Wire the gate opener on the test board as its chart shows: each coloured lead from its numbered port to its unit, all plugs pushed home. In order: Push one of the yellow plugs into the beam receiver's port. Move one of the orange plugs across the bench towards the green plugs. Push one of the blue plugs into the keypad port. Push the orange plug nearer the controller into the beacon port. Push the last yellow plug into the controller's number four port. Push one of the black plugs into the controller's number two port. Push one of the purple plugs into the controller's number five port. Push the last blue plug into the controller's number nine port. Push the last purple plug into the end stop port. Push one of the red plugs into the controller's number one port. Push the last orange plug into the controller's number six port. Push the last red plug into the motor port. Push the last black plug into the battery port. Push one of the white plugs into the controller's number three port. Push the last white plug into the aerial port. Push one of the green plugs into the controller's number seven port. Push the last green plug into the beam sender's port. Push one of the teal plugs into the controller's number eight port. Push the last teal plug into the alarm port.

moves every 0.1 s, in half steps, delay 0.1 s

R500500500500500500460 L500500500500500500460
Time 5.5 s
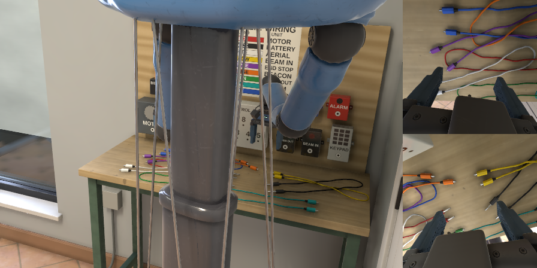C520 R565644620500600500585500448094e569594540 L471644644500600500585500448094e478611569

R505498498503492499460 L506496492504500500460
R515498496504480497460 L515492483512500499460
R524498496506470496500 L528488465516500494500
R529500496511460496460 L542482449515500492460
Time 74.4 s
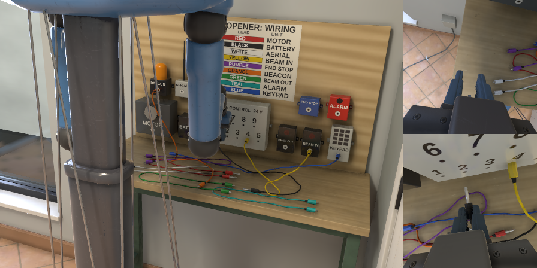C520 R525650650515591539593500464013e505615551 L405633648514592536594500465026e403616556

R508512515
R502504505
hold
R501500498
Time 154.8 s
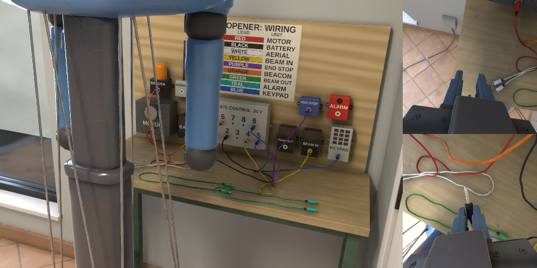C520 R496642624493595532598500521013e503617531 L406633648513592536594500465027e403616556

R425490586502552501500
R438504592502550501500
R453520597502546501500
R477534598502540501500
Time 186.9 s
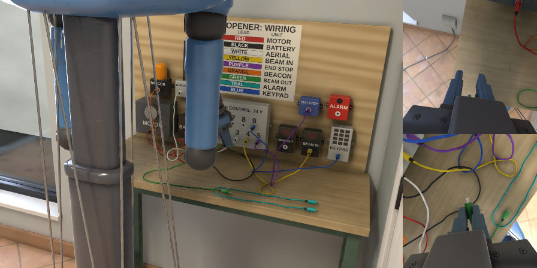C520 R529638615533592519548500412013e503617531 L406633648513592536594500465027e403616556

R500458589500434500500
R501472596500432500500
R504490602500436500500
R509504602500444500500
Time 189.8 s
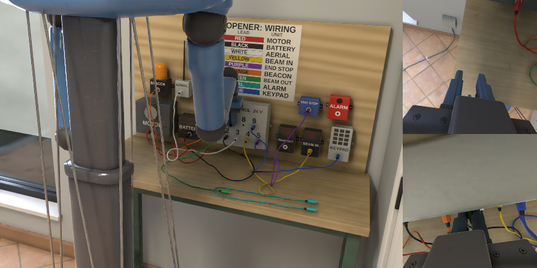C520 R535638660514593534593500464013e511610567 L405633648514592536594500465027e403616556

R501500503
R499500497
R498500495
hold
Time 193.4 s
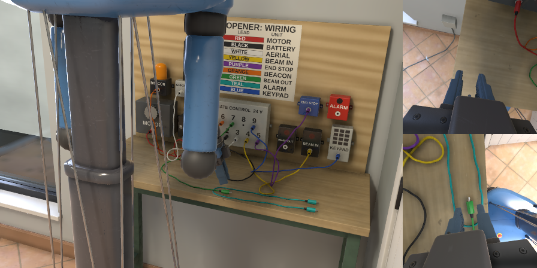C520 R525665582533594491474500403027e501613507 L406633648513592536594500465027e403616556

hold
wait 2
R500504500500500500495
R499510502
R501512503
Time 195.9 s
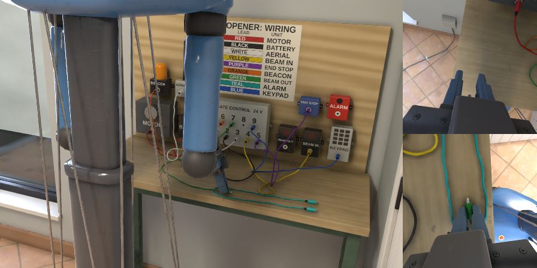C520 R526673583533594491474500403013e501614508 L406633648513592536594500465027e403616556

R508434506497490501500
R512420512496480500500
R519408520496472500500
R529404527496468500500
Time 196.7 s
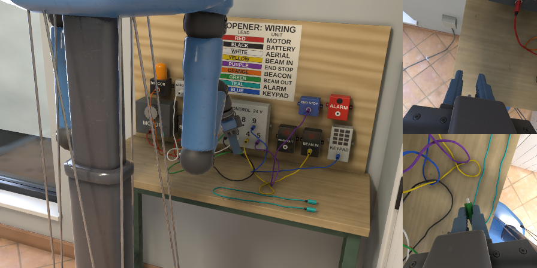C520 R539636594536593503518497402013e500616523 L406633648513592536594500465027e403616556

R569436560499454488500
R574446564494456488500
R576456568491456491500
R576466568487458494500
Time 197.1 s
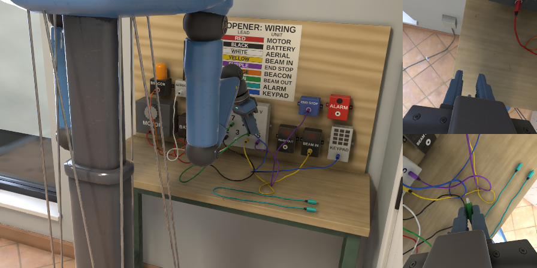C520 R555624608540591513550491414013e506617540 L406633648514592536594500465027e403616556

R575478569483460498500
R576492572484460501500
R572514572487460500500
R566536570493460497500
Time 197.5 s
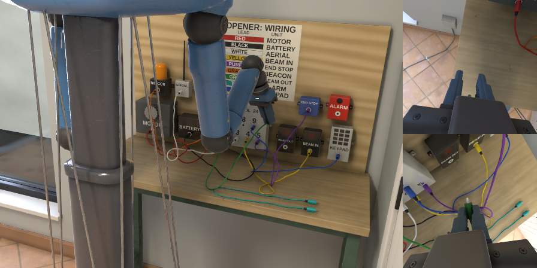C520 R572622624536592514573482434013e517612558 L406633648513592536594500465027e403616556

R556562560495462496500
R545580550498464495500
R533588538498468495500
R524588529500472496500
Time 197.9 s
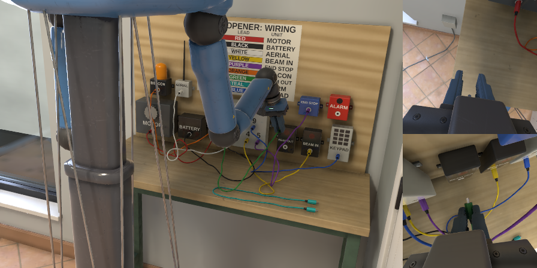C520 R582638635534592520587477457013e521611561 L406633648513592536594500465027e403616556

R518582522502482496500
R515570516501492498500
R512556512
R509542509
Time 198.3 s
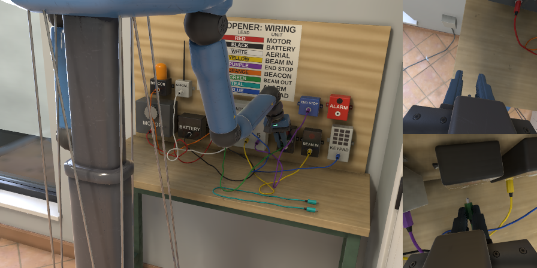C520 R587653639533591523590476465013e522611561 L406633648513592536594500465027e403616556

R505524504
hold
hold
hold
R498500499
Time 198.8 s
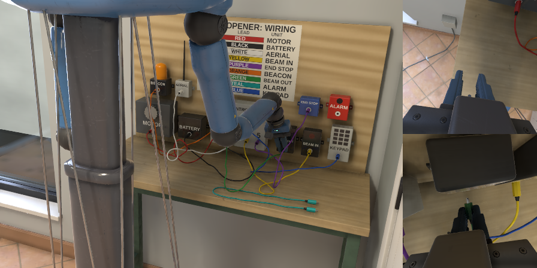C520 R587656640533591523590476465013e522611561 L406633648513592536594500465027e403616556

hold
R501500503501498498500
R503502508503498499500
R504502511503498499500
R504500511
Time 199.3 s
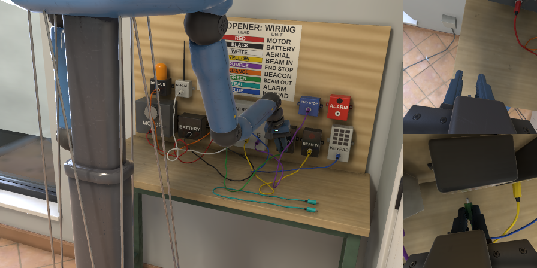C520 R587657641534591525591476465013e522610561 L406633648513592536594500465027e403616556

R504500511
R506498512
R505498513
R502500514502500501500
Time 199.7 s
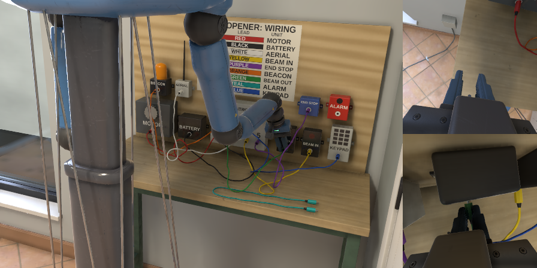C520 R589657643534591525591475465013e523609563 L406633648514592536594500465027e403616556

R504500515
R505500518
R507500519
R508500521
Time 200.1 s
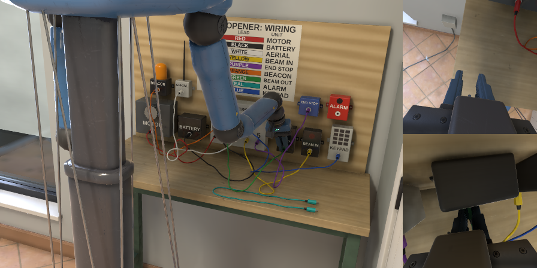C520 R589657644534591524590476465013e524608565 L406633648514592536594500465027e403616556

R508502521
hold
hold
R502500510
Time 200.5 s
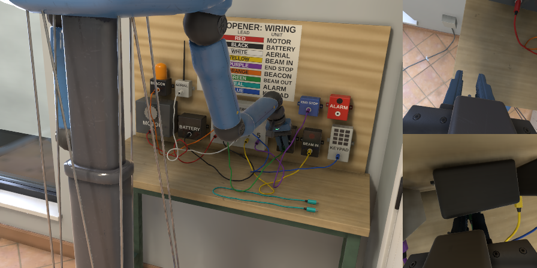C520 R589657645534591524590476465013e525608566 L405633648514592536594500465027e403616556

R499500502
R498500499
R497500496
hold
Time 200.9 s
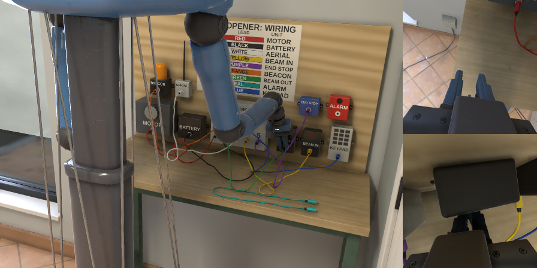C520 R589657645534591525590476465013e524609564 L406633649513592536594500465027e403616556

R496500498
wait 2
R496500498
R497500501500500500511
R499500502
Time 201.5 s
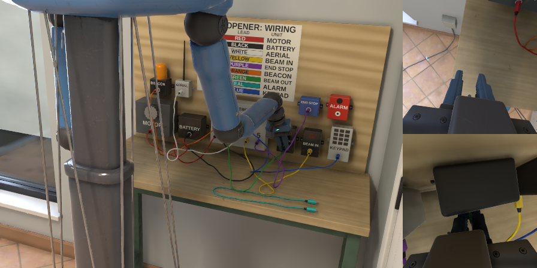C520 R589657645534590525590476465013e524609564 L406633648513592536594500465027e403616556

hold
hold
hold
hold
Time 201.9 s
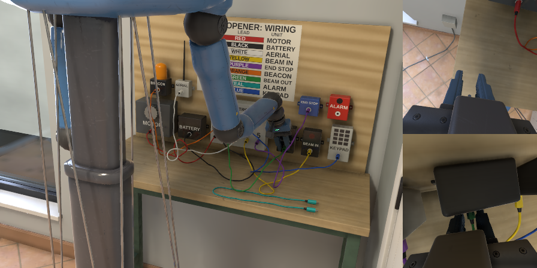C520 R589657645534590525590476465024e524609565 L406633648513592536594500465027e403616556

R497496496
R491478487
R482458478
R475436473500500500503
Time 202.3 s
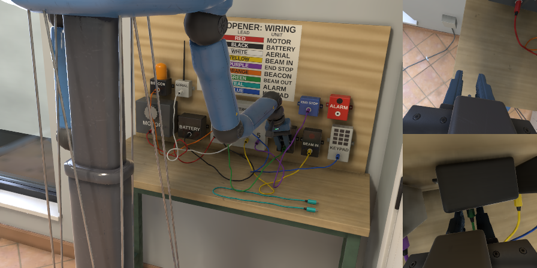C520 R588654644534590525590476465024e522610562 L406633648513592536594500465027e403616556

R474418467
R471412455499502502500
R470412441499508502500
R476428420500528504500
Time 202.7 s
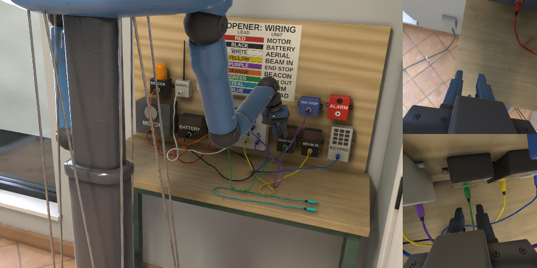C520 R582636635534591525590476464027e519612558 L406633648513592536594500465027e403616556

R486448400504546506500
R499468386505558507500
R512484382505562507500
R526502381508564506500
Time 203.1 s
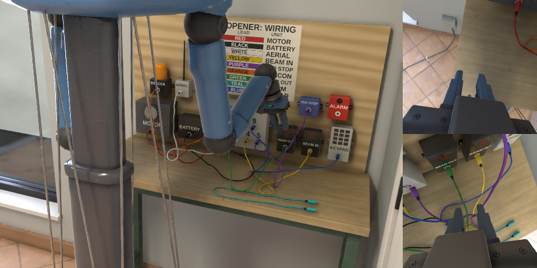C520 R579626613538591516573482434027e515615549 L406633648514592536594500465027e403616556

R537518385508568506500
R545532393509568504500
R548542399510568503500
R549556408508568502500
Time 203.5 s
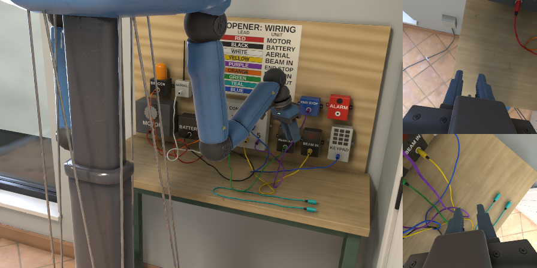C520 R588630589539592504533490406027e512616541 L406633648514592536594500465027e403616556

R547570416509566500500
R540584430508560497500
R530590446508554497500
R520586463506544496500
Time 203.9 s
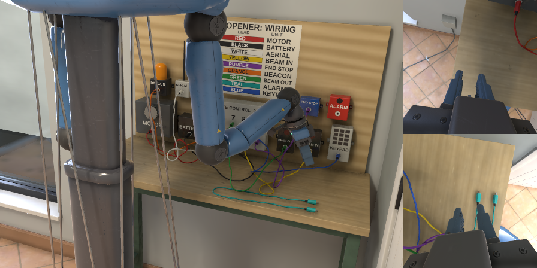C520 R597646572537592492487497401027e509617537 L406633648514592536594500465027e403616556

R513578477504534497500
R505566489503522499500
R502550496501510498500
R501528498
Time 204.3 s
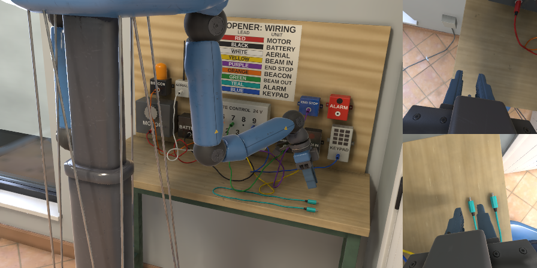C520 R599662568536592486465500406027e509617537 L406633648513592536594500465027e403616556

hold
hold
hold
R498510499502498501500
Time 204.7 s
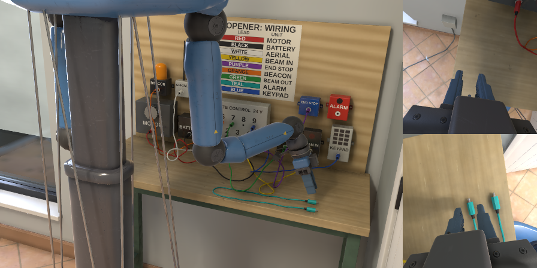C520 R599664568537592486465500406027e508617537 L406633648513592536594500465027e403616556

R498522499502494501500
R498530499500492500500
R498532499500494500500
R500530500500496500500
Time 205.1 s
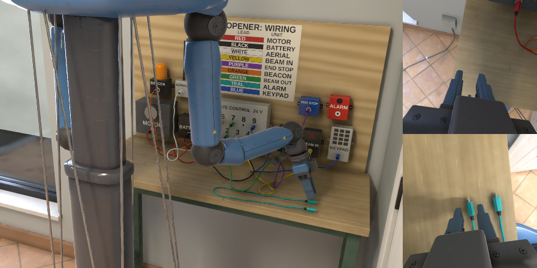C520 R599670567537592488469500405027e507617536 L406633648513592536594500465027e403616556

R500526500
R500516500
R500508500
hold
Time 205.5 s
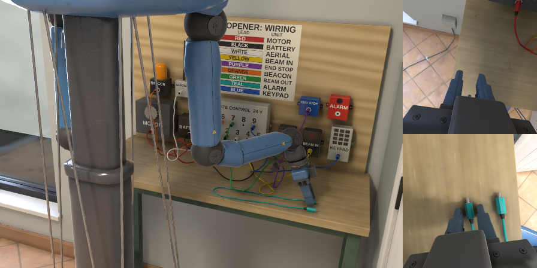C520 R599675567537592489470500405027e507617536 L406633648513592536594500465027e403616556

hold
R500500500500500500473
hold
hold
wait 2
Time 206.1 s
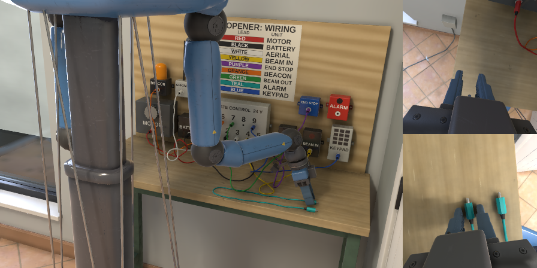C520 R599675567537592489470500405013e507617536 L406633648513592536594500465027e403616556

hold
hold
hold
R499476502500498500500
R496450503500496500500
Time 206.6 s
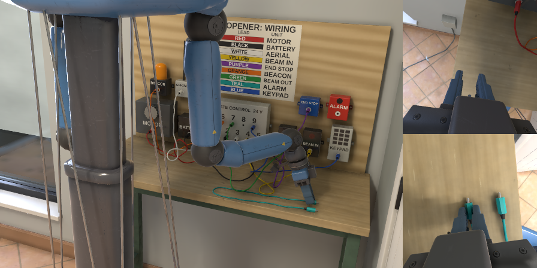C520 R599673568537592489471500404013e507617536 L406633648513592536594500465027e403616556

R493428505500488500500
R488414512500480500500
R478406518500472500500
R467402526500468500500
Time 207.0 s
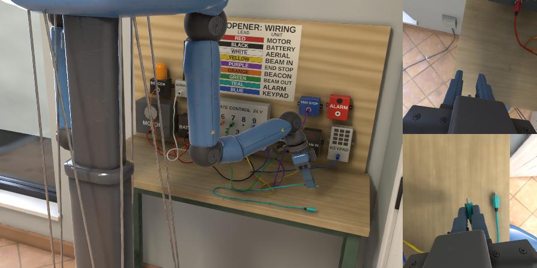C520 R596655570539592494485501401013e505617535 L406633648513592536594500465027e403616556

R452406535500464500500
R441414540499460502500
R430426549499458502500
R423438554500456500500
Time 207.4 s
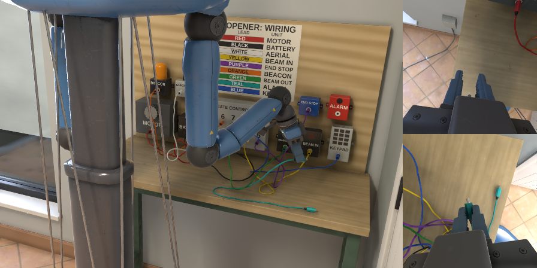C520 R584636579539592506514500401013e503617534 L406633648513592536594500465027e403616556

R416450560500454500500
R413458565499454502500
R411466570499454502500
R412472573502454501500
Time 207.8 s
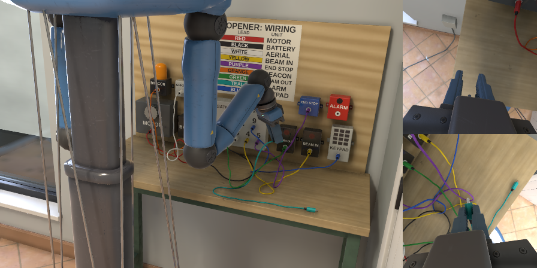C520 R565626593535592518546499411013e502617532 L406633648513592536594500465027e403616556

R415480579502454501500
R419488585501454503500
R425496592501456503500
R435506598500458500500
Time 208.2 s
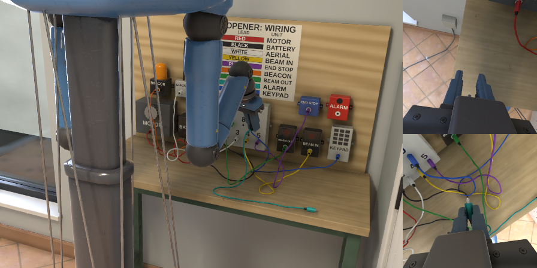C520 R547623611527592529573500432013e504617537 L406633648513592536594500465027e403616556

R451518603500460500500
R467528606501462503500
R486536604501466503500
R501540596502470501500
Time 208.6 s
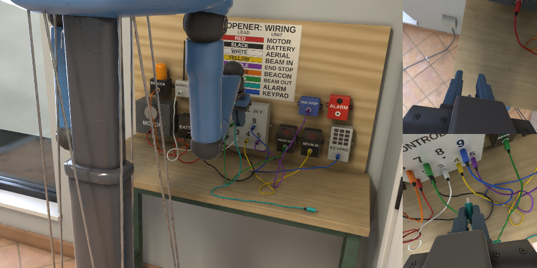C520 R540628633518592534589500455013e508616549 L406633648513592536594500465027e403616556

R509540582502480501500
R515536567502490501500
R515528552
R515522538
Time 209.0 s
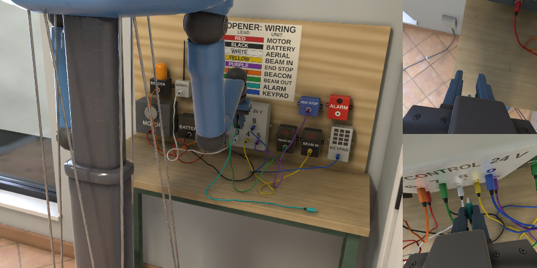C520 R543636648513592536593500464013e511613558 L406633648513592536594500465027e403616556

R508512521
hold
hold
R500500500
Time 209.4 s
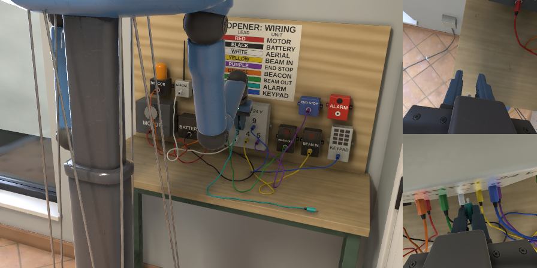C520 R544638651514592537593500464013e512613559 L406633648513592536594500465027e403616556

R502500501
R504500506498498499500
R506500512
R506500512
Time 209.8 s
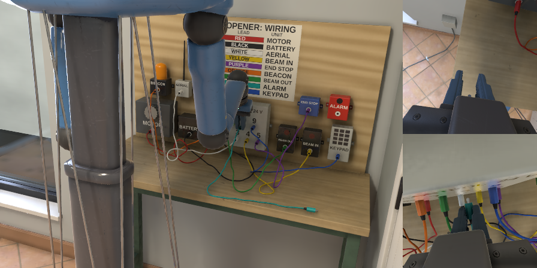C520 R544638653514592536594500465013e512612561 L406633648513592536594500465027e403616556

R506500512
R504500511
R504500511
R504500511
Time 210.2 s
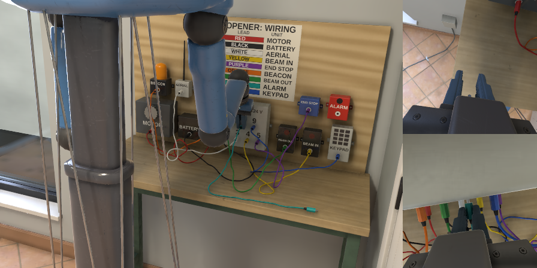C520 R545638655514592536594500465013e513612563 L406633648514592536594500465027e403616556

R506500514
R507500517
R507500519
R508500521
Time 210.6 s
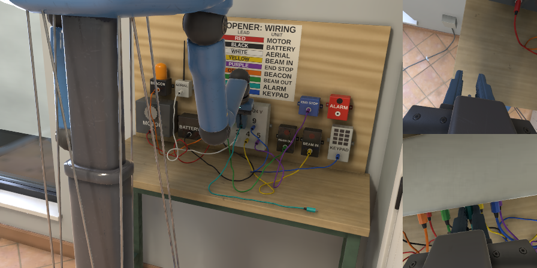C520 R546638655513593535594500465013e514611565 L405633648514592536594500465027e403616556

R509502522
hold
hold
R504500511
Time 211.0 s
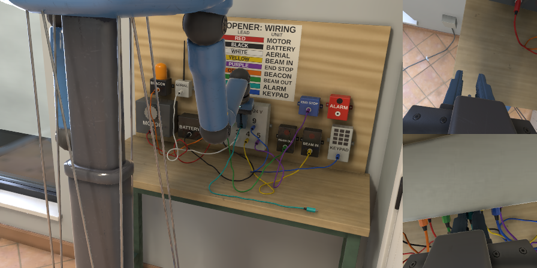C520 R546638656513593535594500465013e514610566 L405633648514592536594500465027e403616556

R501500503
R500500500
R499500497
R499500497
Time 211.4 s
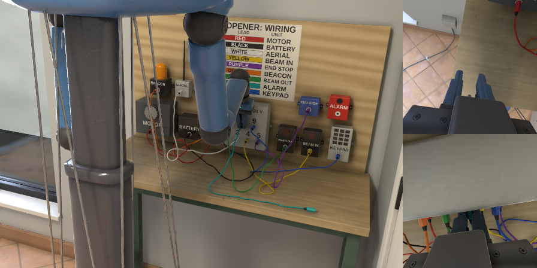C520 R546638656514592536594500465013e513611564 L406633649513592536594500465027e403616556

hold
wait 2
R500500500
R499500502500500500511
hold
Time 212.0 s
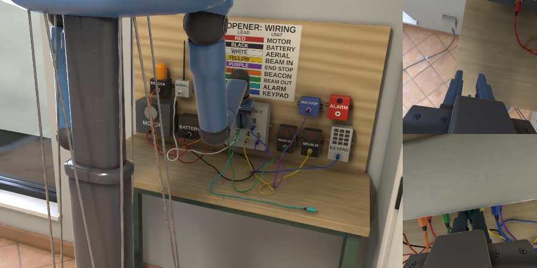C520 R546638656514592536594500465013e513611564 L406633648513592536594500465027e403616556

hold
hold
hold
hold
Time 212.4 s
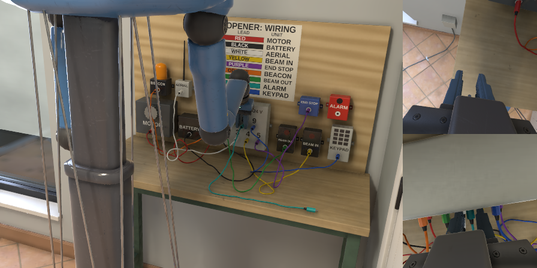C520 R546638656514592536594500465024e513611564 L406633648513592536594500465027e403616556

R499496497
R494482484
R490466466500500500503
R485456448500504500500
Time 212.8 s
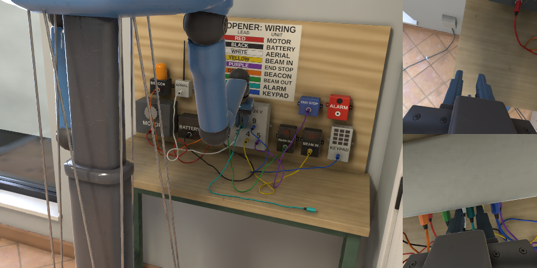C520 R545635654514592536594500465024e513612562 L406633648513592536594500465027e403616556

R484452432500510500500
R489458413498518499500
R496468398497528501500
R510482392499534502500
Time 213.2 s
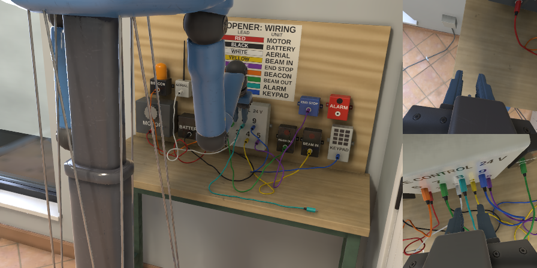C520 R542626638518592535590500455027e509615552 L406633648513592536594500465027e403616556

R524496390499538502500
R538504389498542499500
R547510394498544499500
R557514399497546501500
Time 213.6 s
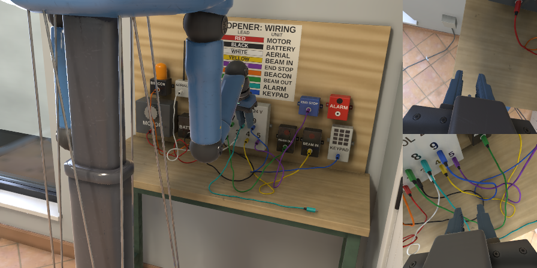C520 R548625614527592528573500431027e504617537 L406633648514592536594500465027e403616556

R563516401497546501500
R567520406498546499500
R571522408500548500500
R570526409500548500500
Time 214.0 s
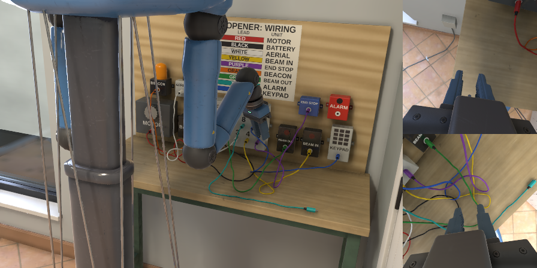C520 R562629593534593517545500411027e499617530 L406633648514592536594500465027e403616556

R571530412498548499500
R572536415498546499500
R573540417498546499500
R569548420498544499500
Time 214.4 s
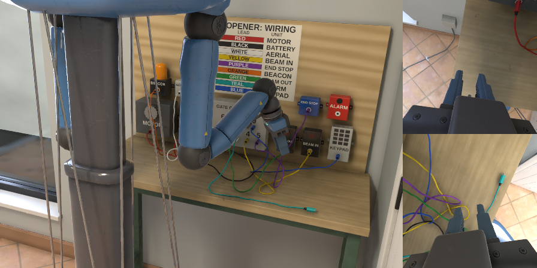C520 R577636574537593505512501401027e497617530 L406633648514592536594500465027e403616556

R567558426498540499500
R560566436498538499500
R550572446498534499500
R534572461498526499500
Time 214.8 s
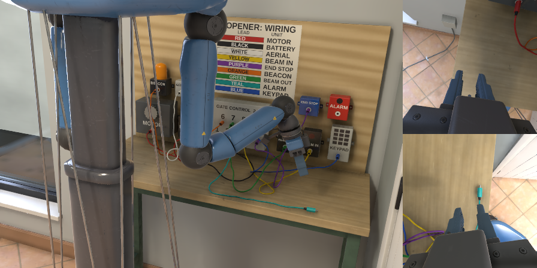C520 R591649559536593493482500402027e500617532 L406633648514592536594500465027e403616556

R521566475501520498500
R513556486501514498500
R506546492
R502526496
